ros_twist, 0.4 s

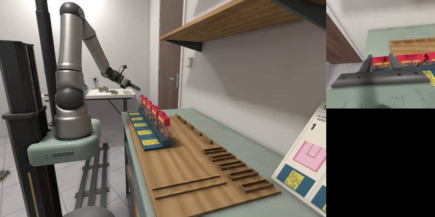R 377 351 201, 87 4 -49, 4 -100 0, 49. Base. Camera 221 -783 364, 28 93 -26, 96 -28 3

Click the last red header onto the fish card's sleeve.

twist: {linear: {x: -0.053, y: -0.003, z: 0.112}, angular: {x: 0.00, y: 0.00, z: 0.00}}
gripper: {position: 0.049}
cmd_vel: {linear: {x: 0.000, y: 0.000}, angular: {z: 0.000}}
